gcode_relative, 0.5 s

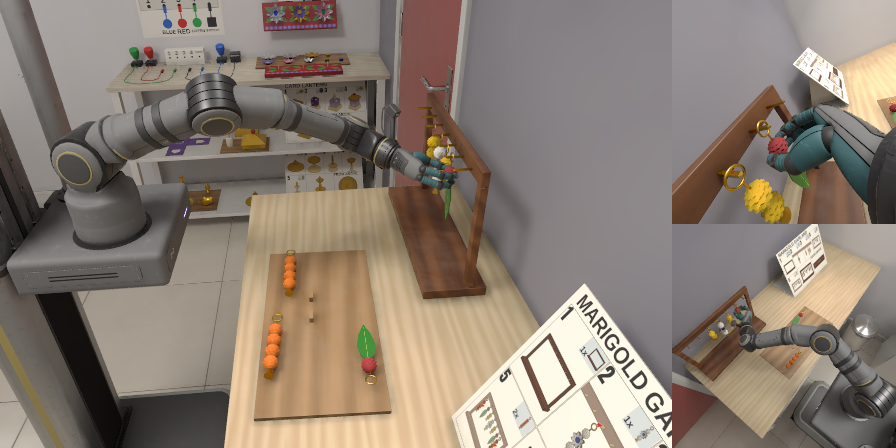R 736 -1 231, 96 0 -28, -2 -100 -7, 20, tips 12 23 104, 18 56 105, 3 55 105. Base. Camera 449 -884 703, 6 84 -55, 100 -8 -2

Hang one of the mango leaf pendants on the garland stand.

G91 G1 X2.6 Y-0.4 Z-2.8 A0.0 B0.0 C0.0 S5.1
